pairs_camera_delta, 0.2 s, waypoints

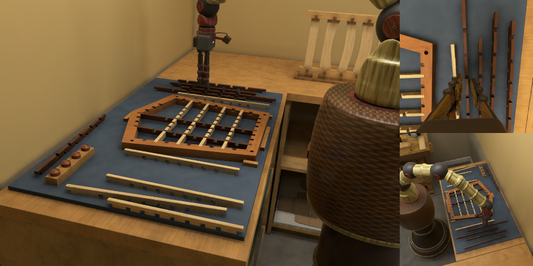R 17 -207 1515, -4 91 42, 27 -40 88, 19. Base. Camera 537, 4 -90 -42

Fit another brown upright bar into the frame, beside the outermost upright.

position x=-1 y=+23 z=+11 rotation rx=-0.7 ry=+0.4 rz=+0.1 | base forward=+0 left=+0 turn_left=+0.0
